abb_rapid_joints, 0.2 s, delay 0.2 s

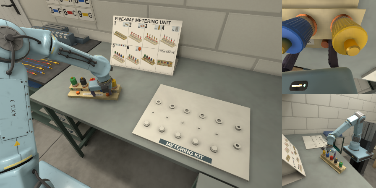R joints -38 39 -38 108 34 44 112, 570 111 35, 15 8 -98, 49 -87 1, 72. Torso joints 446. Base. Camera 118 -313 599, 63 33 -70, 42 -91 -5
MoveAbsJ [-37.9,39.4,-37.7,107.5,33.7,44.4,111.7], vmax, fine, tool0;
g_MoveTo 72.0;
Set_torso [446.3];
Set_base [0.0,0.0,0.0];

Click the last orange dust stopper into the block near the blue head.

MoveAbsJ [-37.7,36.4,-40.1,106.9,29.2,48.3,111.6], vmax, fine, tool0;
Set_base [0.0,0.1,0.0];
